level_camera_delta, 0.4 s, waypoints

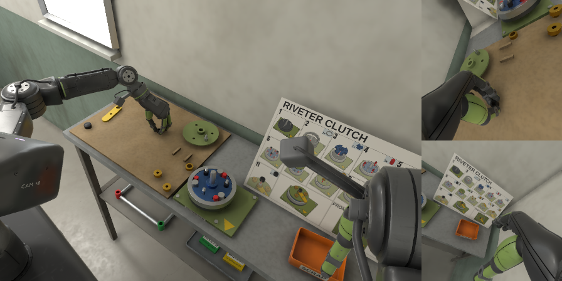R 211 354 183, 0 100 0, 67 0 74, 96, tips 15 -12 123, 21 106 124, 4 106 125, -13 107 122, -28 104 102. L -144 711 765, 0 100 0, -98 0 22, 6, tips 15 -35 124, 24 -56 126, 6 -57 125, -10 -40 64, -21 -39 57. Base. Camera 736, 5 70 71, 100 -7 0

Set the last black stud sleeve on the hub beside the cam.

R500500501500500500500 L515473474499515500494t501487495i498507497m500507497r500500496l500499497 B500500500
